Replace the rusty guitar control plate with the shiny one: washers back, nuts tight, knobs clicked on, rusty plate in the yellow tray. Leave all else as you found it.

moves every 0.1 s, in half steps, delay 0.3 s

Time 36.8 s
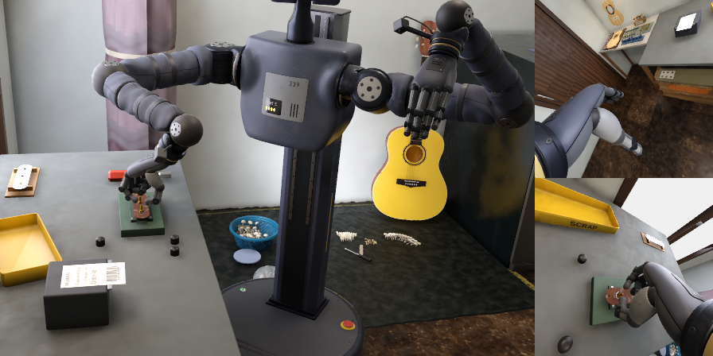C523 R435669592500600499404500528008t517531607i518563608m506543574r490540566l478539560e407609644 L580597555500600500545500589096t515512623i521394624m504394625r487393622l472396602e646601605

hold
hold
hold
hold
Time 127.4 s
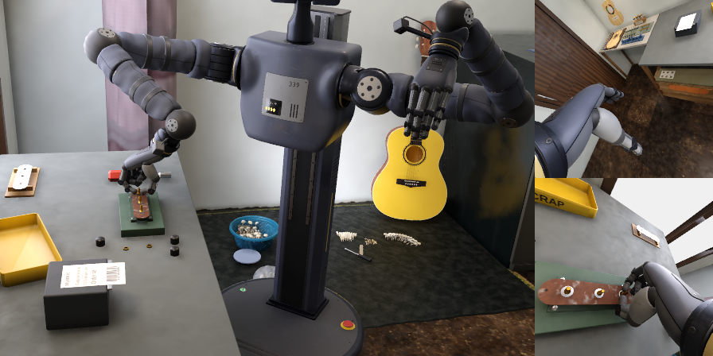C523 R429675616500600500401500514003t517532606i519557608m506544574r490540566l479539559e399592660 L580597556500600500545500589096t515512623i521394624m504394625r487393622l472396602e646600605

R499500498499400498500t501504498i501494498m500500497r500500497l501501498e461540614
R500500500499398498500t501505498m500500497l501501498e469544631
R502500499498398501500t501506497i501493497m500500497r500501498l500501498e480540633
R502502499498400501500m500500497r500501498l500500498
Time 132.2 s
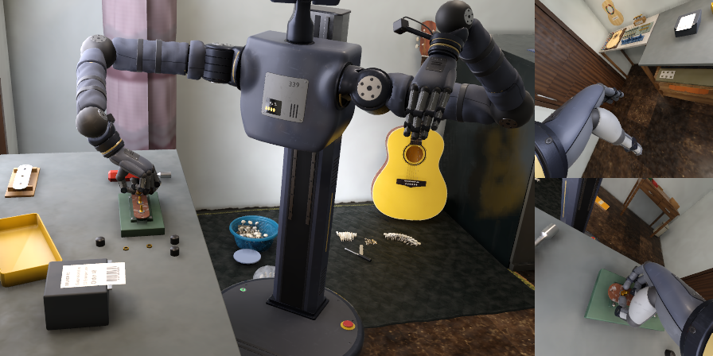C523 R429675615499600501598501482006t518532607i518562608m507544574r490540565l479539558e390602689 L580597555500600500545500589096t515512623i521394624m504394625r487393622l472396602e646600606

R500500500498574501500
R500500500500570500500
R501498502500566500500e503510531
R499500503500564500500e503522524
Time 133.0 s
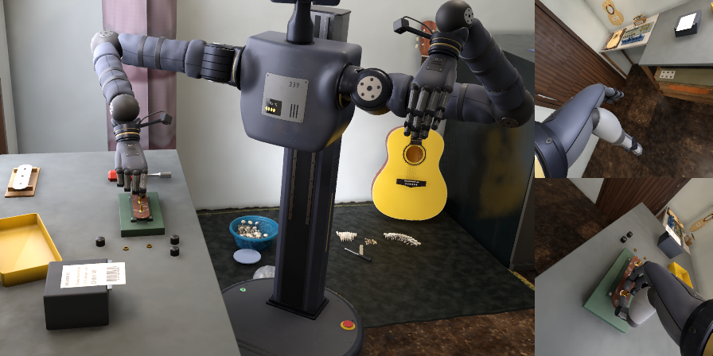C523 R429675615500600501527501404006t518532607i518562608m507544574r490540566l479539560e391603708 L580597556500600500545500589096t515512623i521394624m504394625r487393622l472396602e646600605

R500498500500586500500
R498498501500596500500
R500500500500602500500
R500502500501606502500
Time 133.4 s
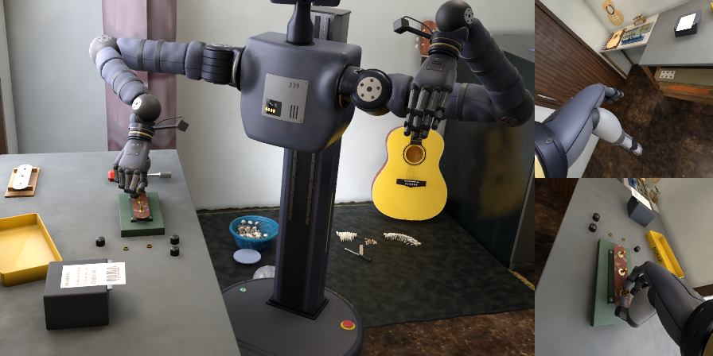C523 R429675616501600501471501404006t518532607i518562608m507544574r490540566l479539560e391606706 L580597556500600500545500589096t515512623i521394624m504394625r487393622l472396602e646600606

R500502500501608502500
R501502502503610501500e524516388
R502502503503610501500e532484393
R503500501503606501500e532454409 Le499500498
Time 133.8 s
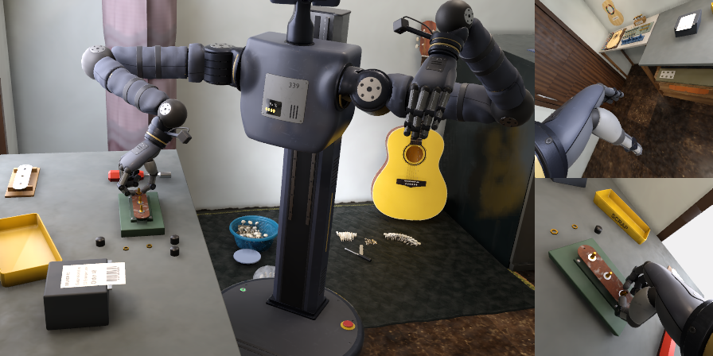C523 R428674616501600499408500462006t518532607i518562608m507544574r490540566l479539560e392611678 L580597555500600500545500589096t515512623i521394624m504394625r487393622l472396602e646600606

R502498499503572501500e523458443
R501498502503528501500
R499500503
hold
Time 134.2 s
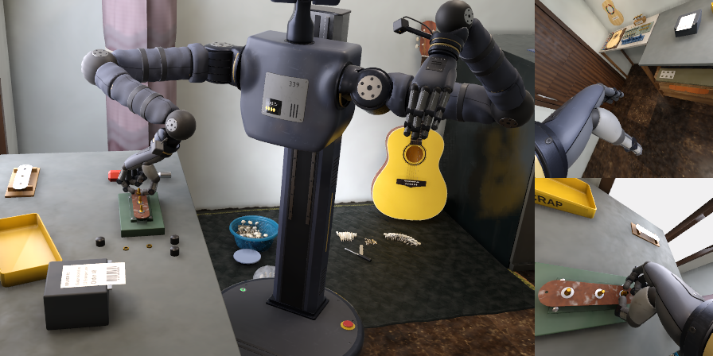C523 R429674616500600499405500532006t518532607i518562608m507544574r490540566l479539560e398605660 L580597555500600500545500589096t515512623i521394624m504394625r487393622l472396602e646600605

Rt500502500i500497500
R502500499500498500500t500505500i500495500
R500500500500494500500e502488499
R498500501500488500500i501495500e499482503
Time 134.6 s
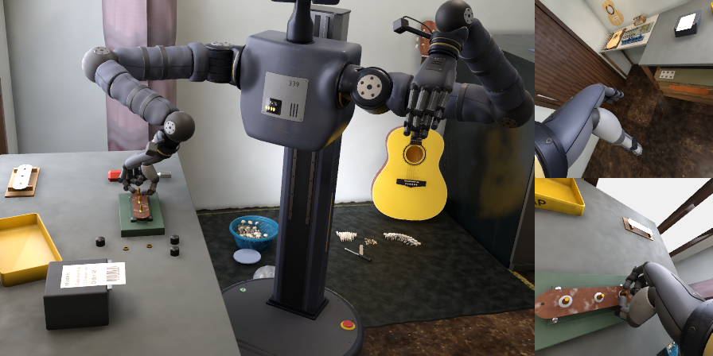C523 R429675616500600500406500534006t518532607i518562608m507544574r490540566l479539560e398604659 L580597556500600500545500589096t515512623i521394624m504394625r487393622l472396602e646601605

R498500501502486499500t500498499i500499499e499480503
R498500501502482499500t500500498i500497498r500500499l500500499
R500502500500476500500t500502497i500496497m500500497r500500497l500500498
R500500500499460498500i501496498l501500497
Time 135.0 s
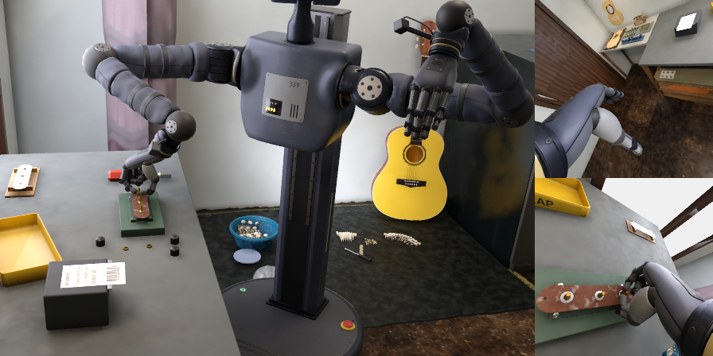C523 R429674616500600500404500527001t518534607i519557609m507544574r490540566l479539560e398601660 L580597556500600500545500589096t515512623i521394624m504394625r487393622l472396602e646600605

R499500498500442500500t500504499i501495498m500500497r500500497e486486535
R499500498500420500500t500505498i501494497m500500497r500500497l501501497
R499500498499402498500t500506498m500500497r500500497
R499500498500394500500i501493497m500500497r500500497l500500498
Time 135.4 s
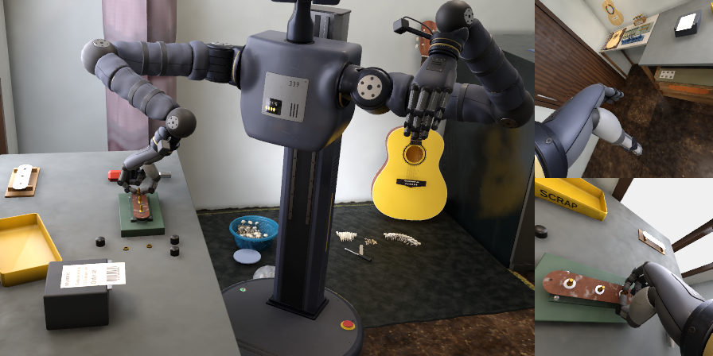C523 R429674616500600500400500502002t518534606i519557608m507544571r490540563l479539557e397600662 L580597555500600500545500589096t515512623i521394624m504394625r487393622l472396602e646601605

R500500500500392500500t501506497m500500497r500500497l500500498
R500502500500396500500e488504623
R500502500498402501500m500500497r500501498l500501498
R500502500500412500500
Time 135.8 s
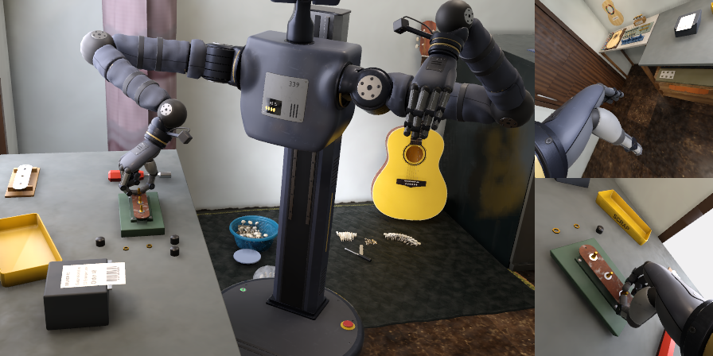C523 R428674616500600501425501434002t517534606i518557608m507544568r491540560l479540555e392598680 L580597556500600500545500589096t515512623i521394624m504394625r487393622l472396602e646600605

R501502502501424497500m500500497r499501498l500501498
R501502502501432497500e505494530
R501502502500436500500
R501502502500442500500m500501499r500502499l500501499
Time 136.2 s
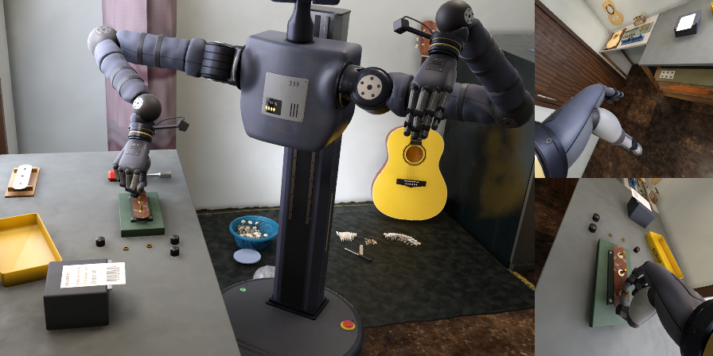C523 R429674615500600501494501400002t518534606i518557608m507544564r490541558l479541552e391600705 L580597556500600500545500589096t515512623i521394624m504394625r487393622l472396602e646601605

R500502500500444500500e499500494
R500502500502444499500e496514490
R500502500502440499500e495524489
R501502502500432500500
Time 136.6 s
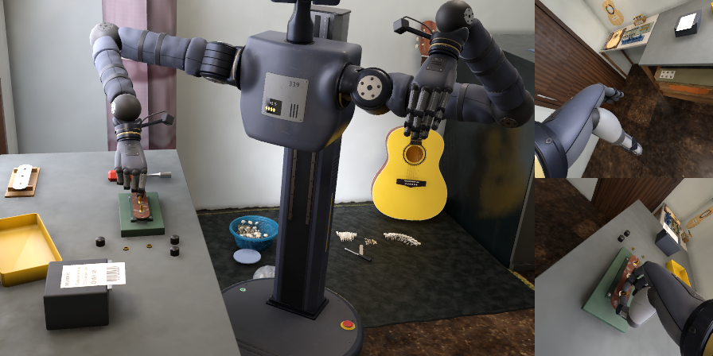C523 R429674615499600500534500406002t518534606i518557608m507545563r490542556l478542551e391598706 L580597555500600500545500589096t515512623i521394624m504394625r487393622l472396602e646600605

R501502502500426500500
R501502502500416500500
R501502502500402500500
R501502502500394500500e504502405
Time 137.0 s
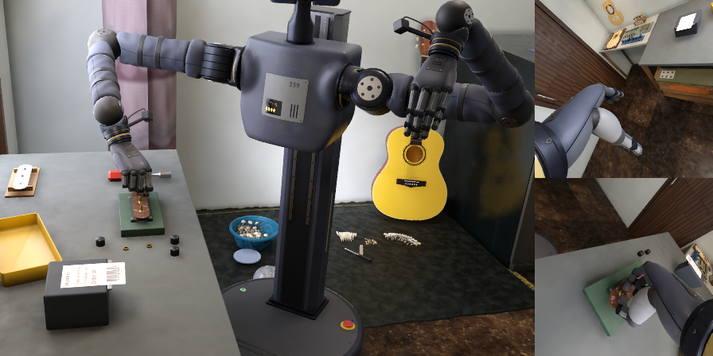C523 R429674615500600500579501438002t518534606i518557608m507545563r490543556l478542551e390602700 L580597556500600500545500589096t515512623i521394624m504394625r487393622l472396602e646600606

R501502502500392500500
R501502502500390500500e518494401
R499502503500390500500 Le502500503
R499502503501390502500
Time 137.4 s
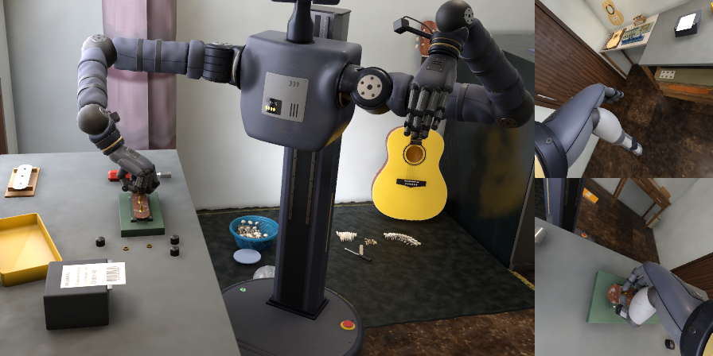C523 R429674615500600500600500501002t518534606i518557608m507545563r490543556l478542551e390603687 L580597556500600500545500589096t515512623i521394624m504394625r487393622l472396602e646600605

R499502503501392502500
R499502503501392502500e528494435
R499502503499392503500
R499502503498392501500e522484460
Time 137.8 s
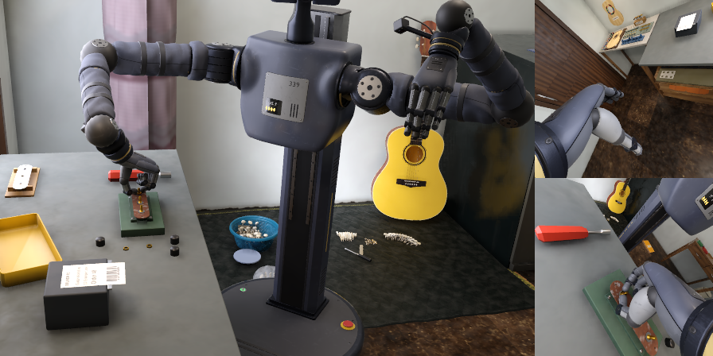C523 R430674616501600500558500581002t518534606i518557608m507545563r490543556l478542551e396601663 L580597555500600500545500589096t515512623i521394624m504394625r487393622l472396602e646600605

R498502501500392500500
R498502501501416502500
R498502501498460501500
R500502500498490501500
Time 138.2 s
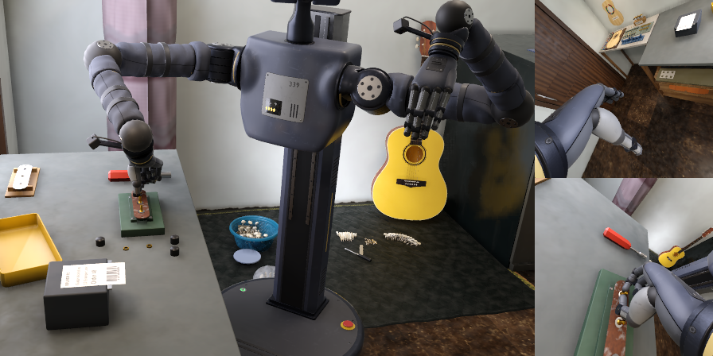C523 R429674616501600500479500598002t518534606i518557608m507545563r490543556l478542551e401599654 L580597555500600500545500589096t515512623i521394624m504394625r487393622l472396602e646600605

hold
hold
R500502500500506500500t500503499i501497498
R500502500500518500500t501500500i500499500
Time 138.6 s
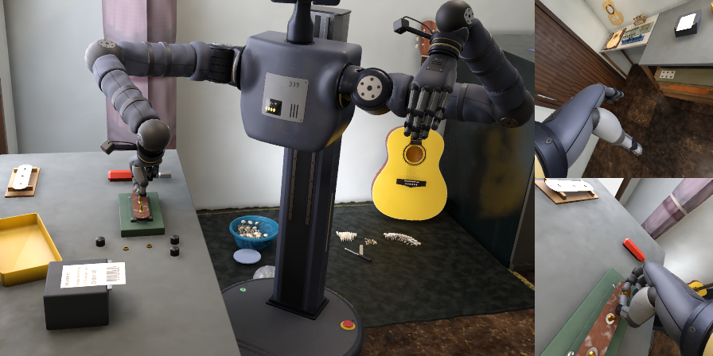C523 R429674616500600500462500593002t518534606i518557608m507545563r490543556l478542551e402598653 L580597556500600500545500589096t515512623i521394624m504394625r487393622l472396602e646600605

R500502500498554501500t500498500i500502500e495502508
R500502500498592501500t500497500i499503500
R499500498498606501500t500496500i500504500
R499500498499608498500i500503500e477510545
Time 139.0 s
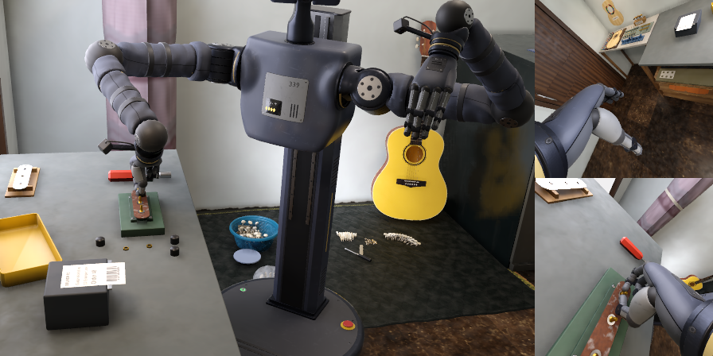C523 R430674616500600500481500598003t518534606i519557608m507545563r490543556l478542551e401599654 L580597556500600500545500589096t515512623i521394624m504394625r487393622l472396602e646600605

R499500498499608498500t500501500i500503500m500499504r500500503l500499503
R501498497498608501500m500499506r500499504
R499498498500608500500r500498507l501498506e473502578
R497500499499608498500m499500506l500499503 Le500502500
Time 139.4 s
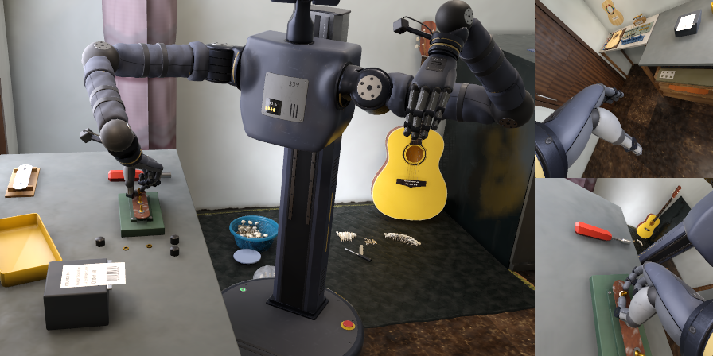C523 R430675616500600500550500586008t518530606i518561608m507545563r490543556l478542551e398601660 L580597555500600500545500589096t515512623i521394624m504394625r487393622l472396602e646600605

R499500498498608501500m499500506r500500504l500500503
R500500500498608501500r500500502l500500502
R498500501497608499500m500500502r500500502
R497498499497604499500m500500501e497494594
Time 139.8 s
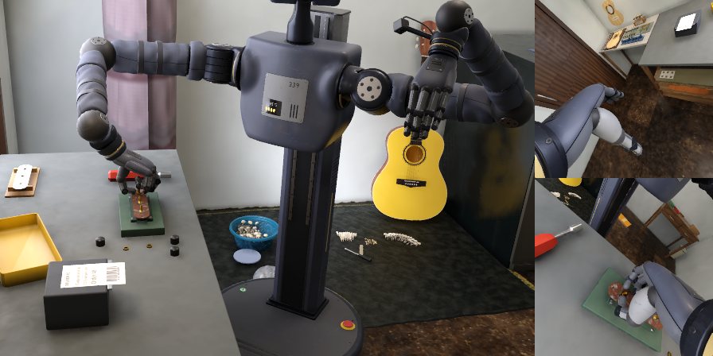C523 R429675615499600501599501511006t518532606i518562608m506544571r490541563l478540556e391602681 L580597555500600500545500589096t515512623i521394624m504394625r487393622l472396602e646600605

R498498501498590501500r500500502l500500501
R500498500500576500500
R500500500500570500500
R500500500500568500500l501499501
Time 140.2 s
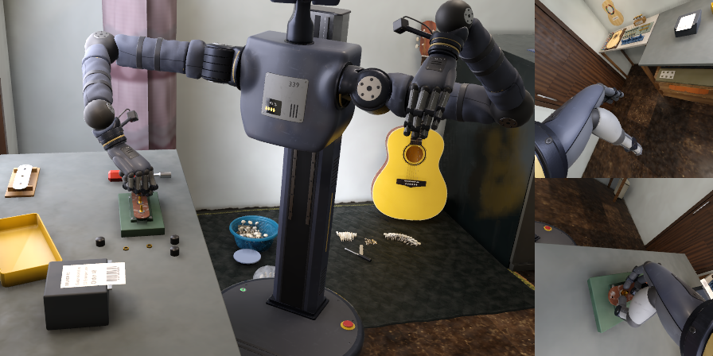C523 R429675615499600501579501438006t518532606i518563608m506544574r490541565l478540558e390602700 L580597556500600500545500589096t515512623i521394624m504394625r487393622l472396602e646600605

R501500502499566498500r500499500e502518529
R501500502500566500500
R498500501500568500500
R497498499498572501500
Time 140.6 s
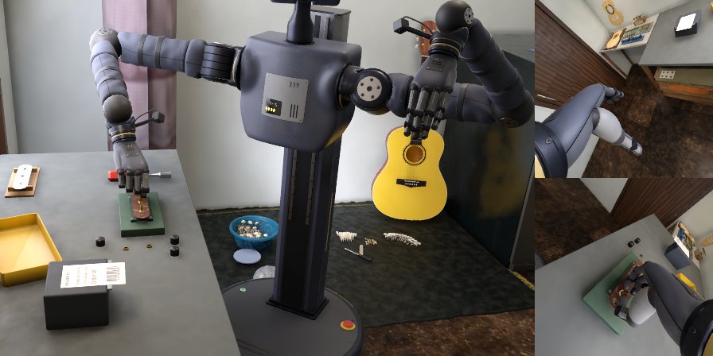C523 R429674615500600501537500407006t518532606i518563608m506544574r490541566l479539559e391603708 L580597556500600500545500589096t515512623i521394624m504394625r487393622l472396602e646600605

R497500499500574500500
R499500498500580500500
R499500498500590500500
R500500500500598500500
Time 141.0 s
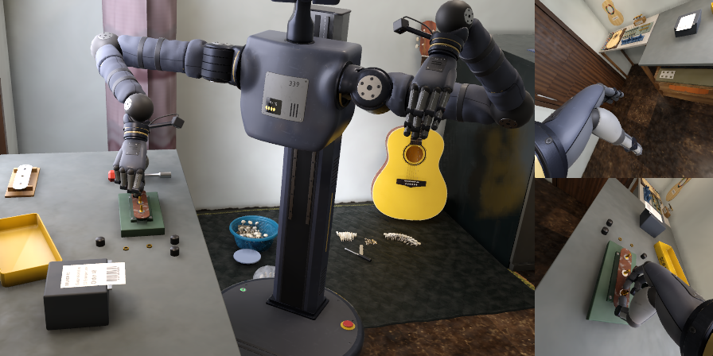C523 R429674616501600501485501401006t518532606i518563608m506544574r490540566l479539559e391605706 L580597556500600500545500589096t515512623i521394624m504394625r487393622l472396602e646601605

R500500500501604502500
R500500500501608502500e517510369
R501502502503610501500
R501500502503608501500e529494392
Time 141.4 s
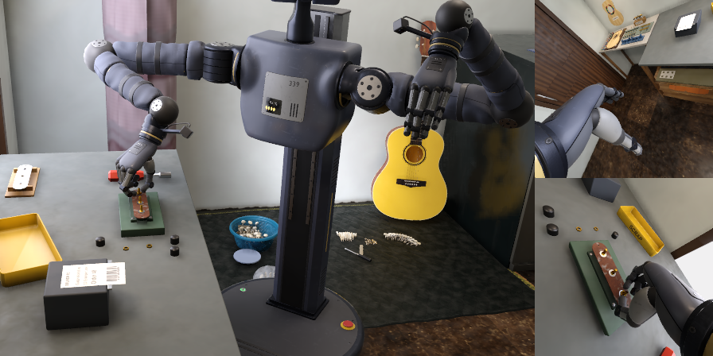C523 R428674616501600499422500437006t518532606i518563608m506544574r490540566l479539559e390608687 L580597556500600500545500589096t515512623i521394624m504394625r487393622l472396602e646601605

R502500503503608501500e535460402 Le499502498
R501498502503588501500e529452430
R503498501503546501500
hold
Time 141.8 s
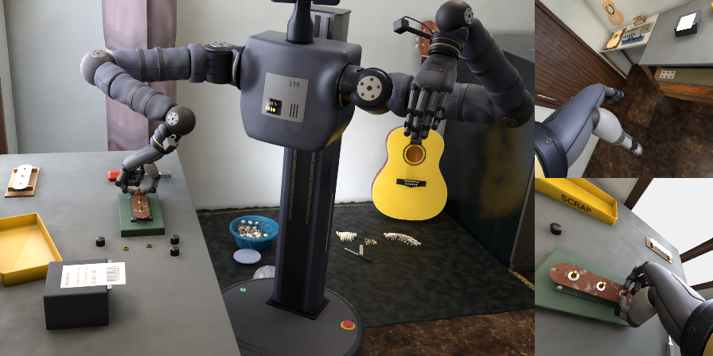C523 R429675616500600499401500514006t518532606i518563608m506544574r490540566l479539559e396606663 L580597556500600500545500589096t515512623i521394624m504394625r487393622l472396602e646601605

R498500501
hold
hold
R500500500500496500500t499503500i500496500e500486500
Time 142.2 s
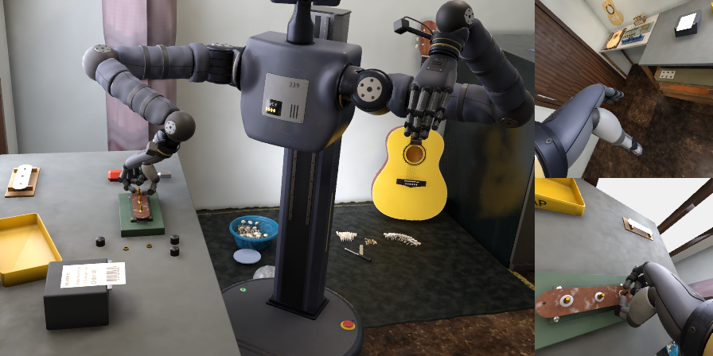C523 R429674616500600500406500534006t518532606i518563608m506544574r490540566l479539559e398603659 L580597556500600500545500589096t515512623i521394624m504394625r487393622l472396602e646600605

R500500500500492500500t499505500i500495500e500478500
R500500500500490500500i500495500e502482499
R500500500500486500500t500498500i501494500e501484502
R498500501500480500500i501494500
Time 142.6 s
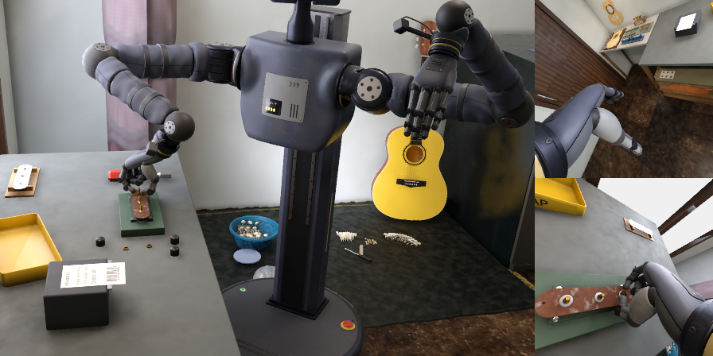C523 R429674616500600500405500531003t517534606i518560608m506544574r490540566l479539559e398601659 L580597555500600500545500589096t515512623i521394624m504394625r487393622l472396602e646601605

R498500501500472500500t500499499i500498498
R500502500500456500500t500503498i500497497m500500499r500501498l500500499
R502500499500438500500m500500497r500500497l500500497
R499500498500416500500t501504499i501496499
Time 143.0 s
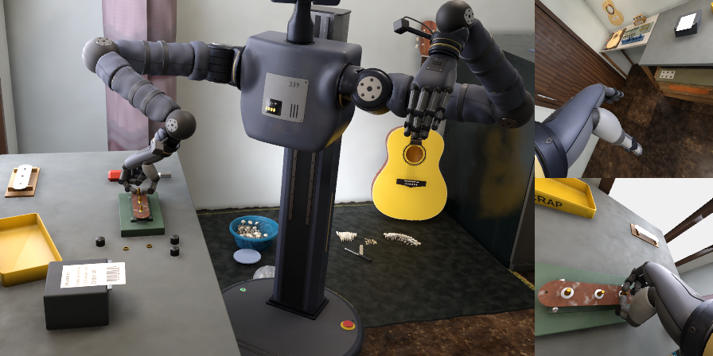C523 R428674616500600500401500516002t517533606i519556609m506544574r490540566l479539559e398598661 L580597556500600500545500589096t515512623i521394624m504394625r487393622l472396602e646600605

R499500498499400498500i501495498m500500497r500500497
R499500498499394498500t501505498i501494497m500500497r500500497l501501498
R501502497500392500500t501506497i501493496m500500497r500500497l501501498
R502502499501398502500m500500497r500500497l501501498
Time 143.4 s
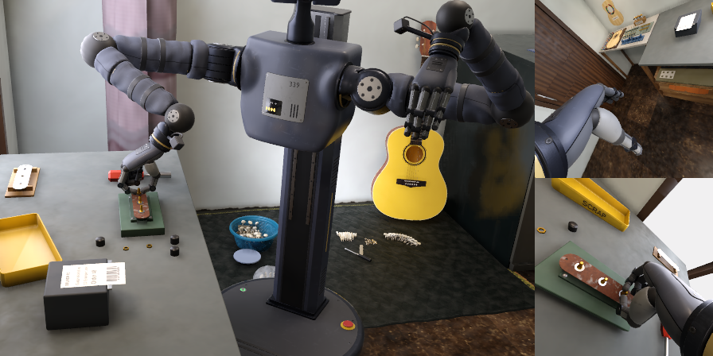C523 R428674616500600500406500465001t517534606i519557608m506544571r490540563l479539557e395597669 L580597555500600500545500589096t515512623i521394624m504394625r487393622l472396602e646600605

R502502499500404500500i501493497m500500497r500500497l500500498
R502502499499414498500m500500497l500500498e503500576
R501502502499426498500m500500497r500501498l500500498
R501502502500432500500
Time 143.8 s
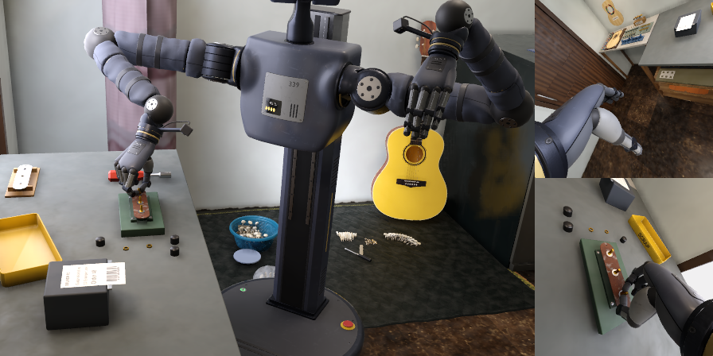C523 R428674615500600501459501409001t517534606i518557608m506544567r490540560l479540554e390599695 L580597556500600500545500589096t515512623i521394624m504394625r487393622l472396602e646601605

R503502501500436500500m500501498r499501498l500501499
R501502502502442499500
R501502502502444499500e499506494
R501502502500442500500r500501499l500501499e497522492
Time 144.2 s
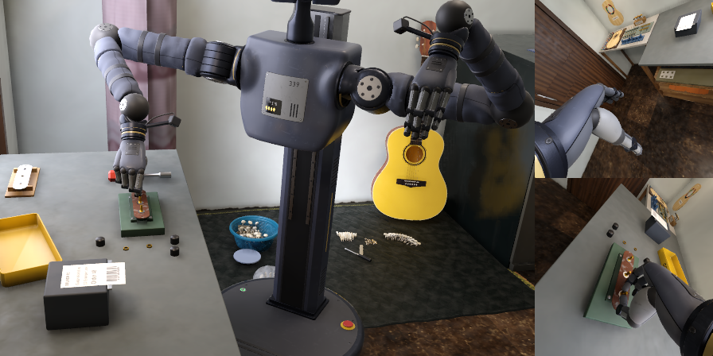C523 R429674615500600500521500402002t517534606i518557608m506544564r490541558l479540552e391598707 L580597555500600500545500589096t515512623i521394624m504394625r487393622l472396602e646601605

R501502502500438500500e496528486
R501502502500430500500
R501502502500424500500t501507497r500502499
R501502502500414500500
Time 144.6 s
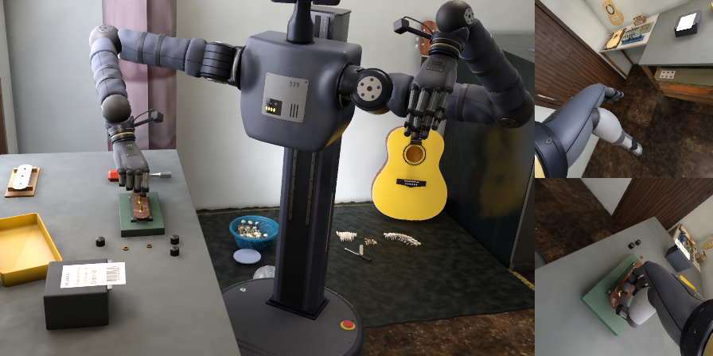C523 R429674615500600500556500417002t517534606i518557608m506545563r490541556l478541551e391599705 L580597555500600500545500589096t515512623i521394624m504394625r487393622l472396602e646601605

R501502502500400500500
R502502503500392500500e505502407
R502502503501392502500
R501502502501390502500e518496401
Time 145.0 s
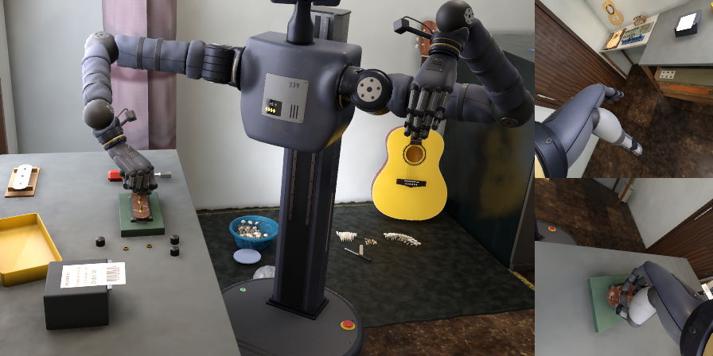C523 R429674615500600500597500474002t517534607i518557608m506545563r490543556l478542551e390603691 L580597556500600500545500589096t515512623i521394624m504394625r487393622l472396602e646600606

R499502503501390502500
R499502503501390502500
R499502503501392502500e529494423
R499502503501392502500
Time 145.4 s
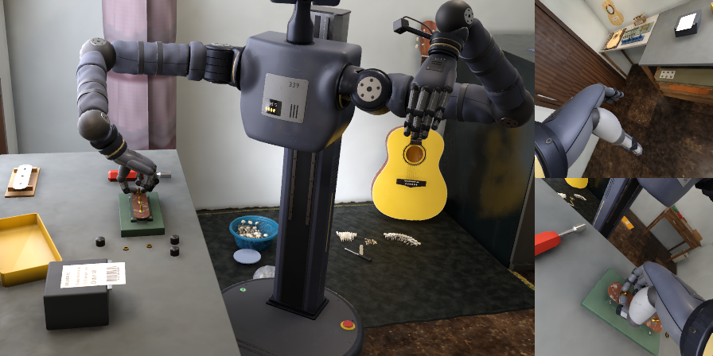C523 R430674615500600499584500554002t517534607i518557608m506545563r490543556l478542551e394602671 L580597555500600500545500589096t515512623i521394624m504394625r487393622l472396602e646600605

R498502504501390502500e525488449
R497502502500390500500
R498504501500394500500e519482469
R498502501499426503500
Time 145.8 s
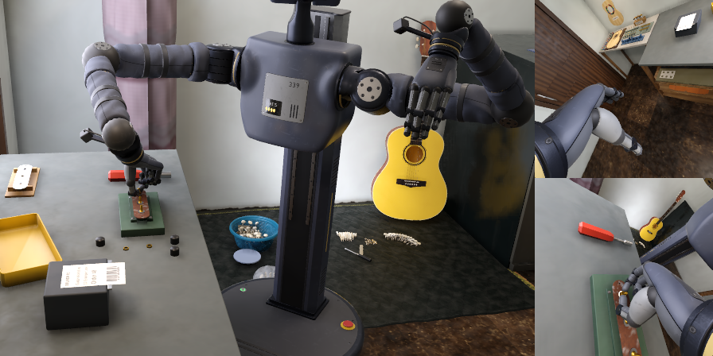C523 R430674616500600500527500596002t517534607i518556608m506545563r490543556l478542551e398601660 L580597555500600500545500589096t515512623i521394624m504394625r487393622l472396602e646600605

R498502501499468503500
hold
hold
R500502500500506500500t501505497i501496498
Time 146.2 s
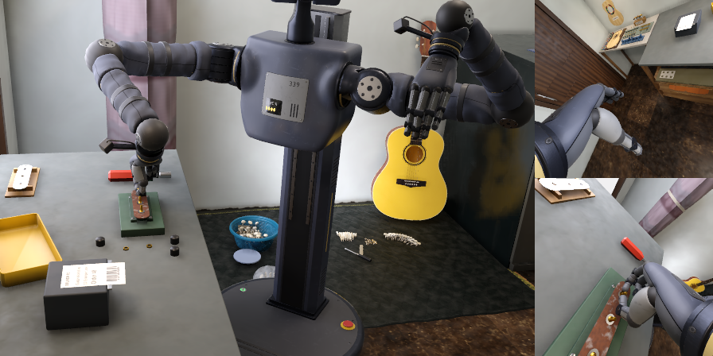C523 R429674616500600500463500593002t517534607i518556608m506545563r490543556l478542551e401598654 L580597556500600500545500589096t515512623i521394624m504394625r487393622l472396602e646601605

R499502498500518500500t500501500i500499500
R499502498500554500500t500499500i500501500
R500502500498592501500t500497500i499503500e486514523
R501502497498608501500t500496500i499504500
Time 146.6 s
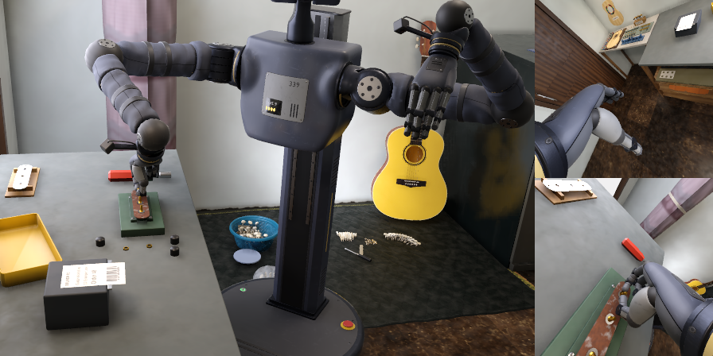C523 R429674616500600500465500594002t517534607i519556608m506545563r490543556l478542551e402598653 L580597556500600500545500589096t515512623i521394624m504394625r487393622l472396602e646601605

R499500498500610500500t500496500e477512545
R499500498500608500500t500499500i499503500m500499503r500498502l500499502
R499498498500608500500t501502500m500499507r500499504l500499503e473504566
R499500498497608499500t500502500m500498507r500498507l501498506
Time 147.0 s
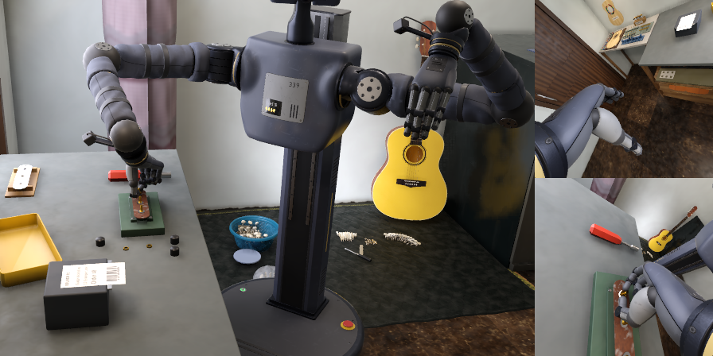C523 R430674616500600500531500595007t517531607i518560608m506545563r490543556l478542551e399601658 L580597555500600500545500589096t515512623i521394624m504394625r487393622l472396602e646600605

R499500498497608499500m500500506l500499504e475500591
R500498500500608500500m500500505r500499503l500500503
R499498498500608500500m500500502r500500502l500500502
R497498499497608499500m500500502r500500502e491500598
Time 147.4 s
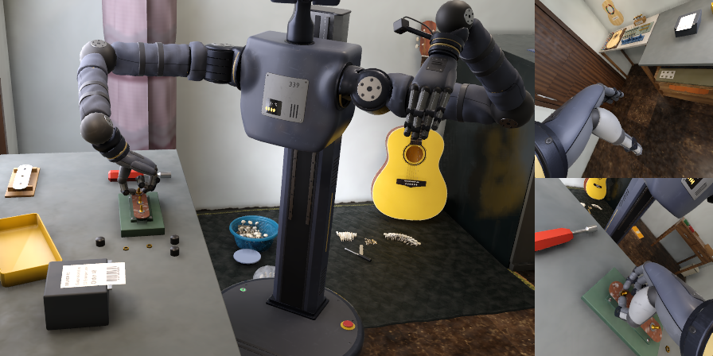C523 R429674615499600500591500541007t517531607i518562608m506543570r490541561l478540555e393603672 L580597555500600500545500589096t515512623i521394624m504394625r487393622l472396602e646600605

R498498501497606499500i500500499
R498500501498592501500r500500502l501500501
R500500500498578501500m500501501
R500500500498572501500r500499501e505490542
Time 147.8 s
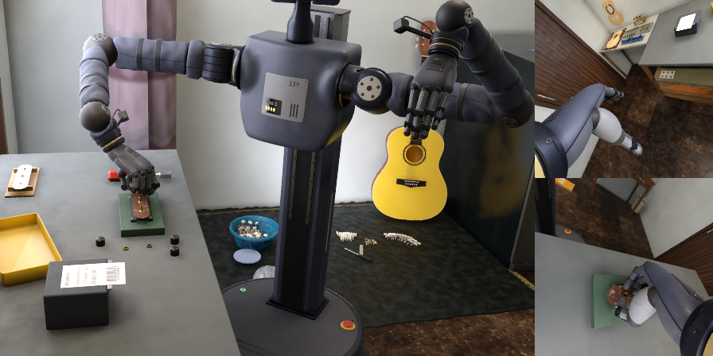C523 R429674615500600501592501460006t517531607i518562608m506543573r490541564l478540558e390603692 L580597556500600500545500589096t515512623i521394624m504394625r487393622l472396602e646600605

R500500500500568500500r500499501l500499501
R500498500499566498500e503514527
R500500500500564500500e501528521
R498500501500566500500
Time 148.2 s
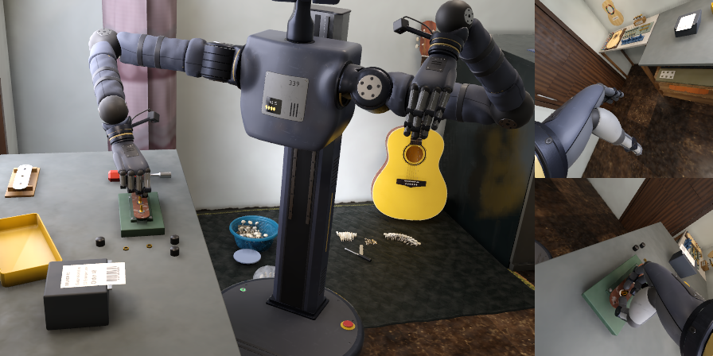C523 R429675615499600501553501415007t517531607i518562608m506544574r490540566l479540559e391602705 L580597556500600500545500589096t515512623i521394624m504394625r487393622l472396602e646601605

R498498501500570500500
R499498498500572500500
R499500498500580500500
R498500501500592500500
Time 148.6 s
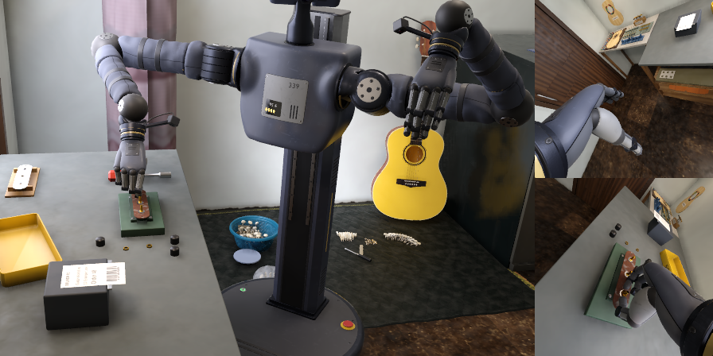C523 R429674616500600501506501400007t517531607i518562608m506544574r490540566l479539559e391605709 L580597556500600500545500589096t515512623i521394624m504394625r487393622l472396602e646600606

R500500500498600501500
R500500500501604502500
R500500500503608501500
R501502502501608502500e523512382
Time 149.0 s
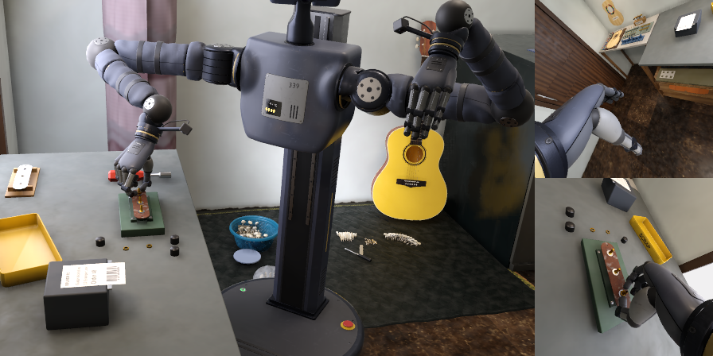C523 R428674616501600500436500423007t517531607i518562608m506544574r490540566l479539559e390608693 L580597556500600500545500589096t515512623i521394624m504394625r487393622l472396602e646600606

R502502503503608501500e527490393
R504502502503608501500e534462403 Le499500498
R503500501503588501500e531458426
R500498500503546501500
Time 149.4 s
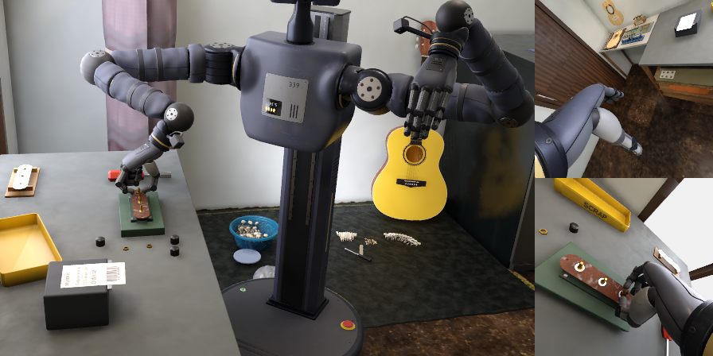C523 R429674616501600499400501494007t517531607i518562608m506544574r490540566l479539559e394609669 L580597555500600500545500589096t515512623i521394624m504394625r487393622l472396602e646600605

R498498501502514499500
hold
hold
R502500499500496500500t500505500i500495500e500490500
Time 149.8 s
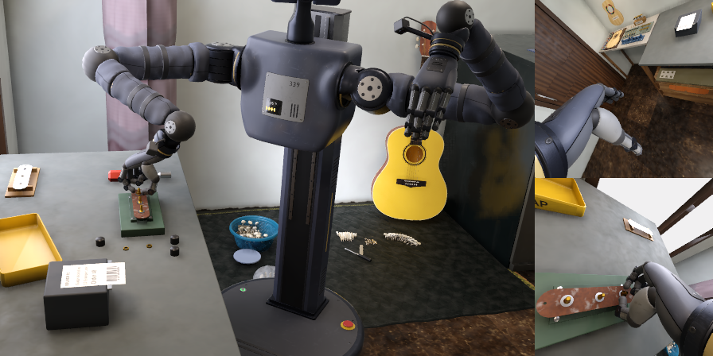C523 R429674616500600500406500534007t517531607i518562608m506544574r490540566l479539559e398604659 L580597555500600500545500589096t515512623i521394624m504394625r487393622l472396602e646601605

R500500500500492500500e502480499
R500500500500488500500e502476499
R500500500500486500500t500498500i500495500
R498502501500480500500i500495500
